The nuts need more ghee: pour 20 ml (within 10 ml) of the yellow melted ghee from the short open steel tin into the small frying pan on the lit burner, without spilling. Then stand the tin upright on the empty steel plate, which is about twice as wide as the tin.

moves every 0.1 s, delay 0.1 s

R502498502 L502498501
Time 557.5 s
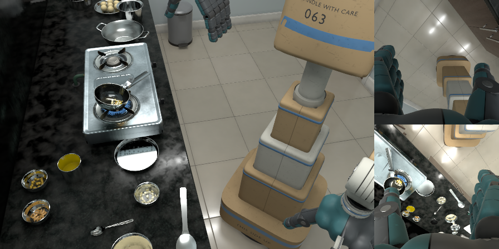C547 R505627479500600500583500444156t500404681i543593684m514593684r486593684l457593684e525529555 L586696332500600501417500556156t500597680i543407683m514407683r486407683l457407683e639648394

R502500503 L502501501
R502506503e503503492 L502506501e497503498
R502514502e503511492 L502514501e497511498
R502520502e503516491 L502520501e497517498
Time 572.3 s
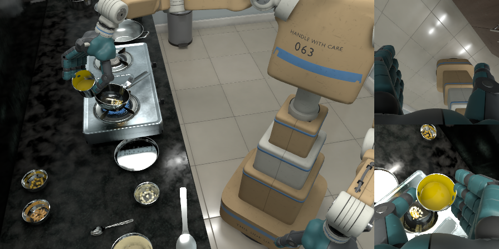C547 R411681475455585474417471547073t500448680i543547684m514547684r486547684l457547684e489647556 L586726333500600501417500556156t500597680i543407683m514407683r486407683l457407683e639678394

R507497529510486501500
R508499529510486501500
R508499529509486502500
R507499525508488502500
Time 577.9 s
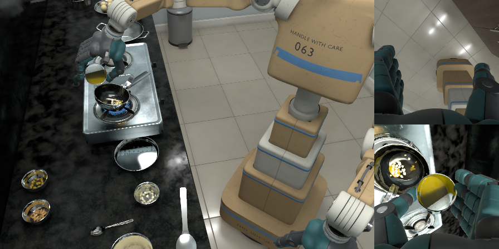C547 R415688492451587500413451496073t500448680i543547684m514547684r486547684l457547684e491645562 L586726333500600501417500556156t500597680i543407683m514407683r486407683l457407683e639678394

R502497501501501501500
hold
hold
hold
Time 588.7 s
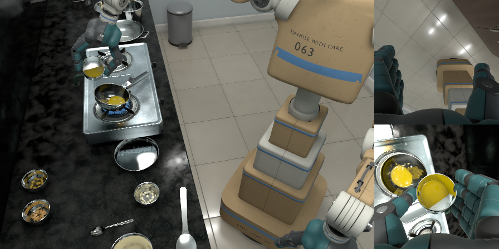C547 R414681493459589480409460506073t500448680i543547684m514547684r486547684l457547684e494624571 L586726332500600501417500556156t500597680i543407683m514407683r486407683l457407683e639678394

R504497504
hold
hold
hold
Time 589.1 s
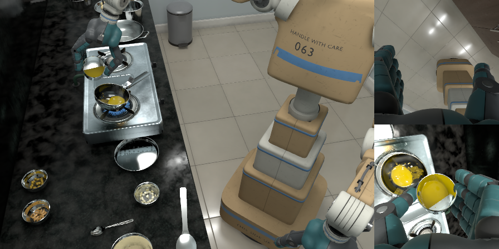C547 R414681494459589480409460506073t500448680i543547684m514547684r486547684l457547684e495623572 L586726333500600501417500556156t500597680i543407683m514407683r486407683l457407683e639678394

hold
hold
hold
hold
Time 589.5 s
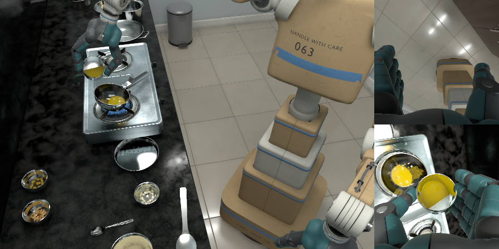C547 R414681494459589480409460506073t500448680i543547684m514547684r486547684l457547684e495623572 L586726333500600501417500556156t500597680i543407683m514407683r486407683l457407683e639678394

hold
hold
hold
hold
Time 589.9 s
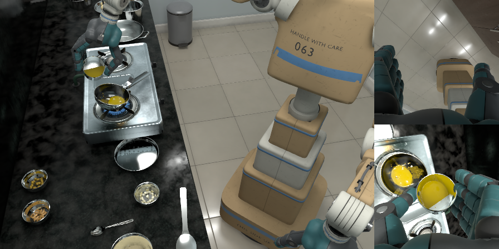C547 R414681494459589480409460506073t500448680i543547684m514547684r486547684l457547684e495623572 L586726333500600501417500556156t500597680i543407683m514407683r486407683l457407683e639678394

hold
hold
hold
hold
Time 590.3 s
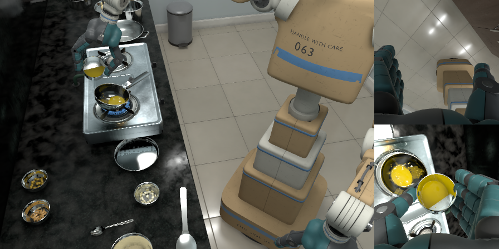C547 R414681494459589480409460506073t500448680i543547684m514547684r486547684l457547684e495623572 L586726333500600501417500556156t500597680i543407683m514407683r486407683l457407683e639678394

hold
hold
hold
hold
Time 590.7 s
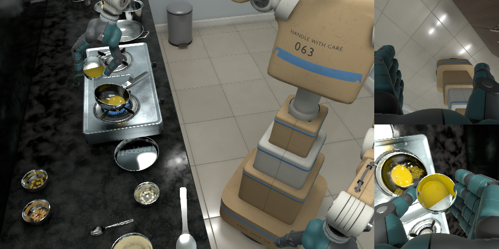C547 R414681494459589480409460506073t500448680i543547684m514547684r486547684l457547684e495623572 L586726333500600501417500556156t500597680i543407683m514407683r486407683l457407683e639678394

hold
hold
hold
hold
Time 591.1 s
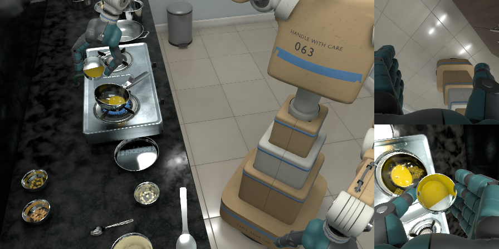C547 R414681494459589480409460506073t500448680i543547684m514547684r486547684l457547684e495623572 L586726332500600501417500556156t500597680i543407683m514407683r486407683l457407683e639678394

hold
hold
hold
hold
